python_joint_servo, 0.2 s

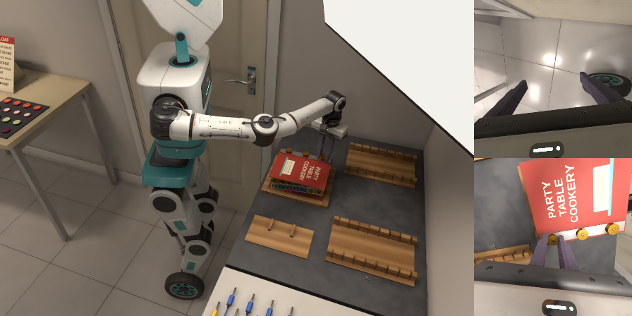R joints 81 -3 -76 38 -107 93 164, 598 -33 918, -1 0 -100, -82 57 0, 23. L joints -24 20 -50 32 35 -17 -70, -180 325 394, -34 0 -94, 94 3 -34, 128. Torso joints 386. Base. Camera 359 -1116 1860, -7 74 -67, 100 8 -2
right.servo_j([1.422, -0.046, -1.319, 0.668, -1.865, 1.619, 2.861])
right.gripper.move(0.023)
left.servo_j([-0.421, 0.356, -0.876, 0.563, 0.611, -0.291, -1.219])
left.gripper.move(0.128)
torso.move(0.386)
base.move(0.000, 0.000, 0.000)

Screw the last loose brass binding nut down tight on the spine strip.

right.servo_j([1.421, -0.040, -1.315, 0.679, -1.867, 1.614, 2.924])
right.gripper.move(0.038)
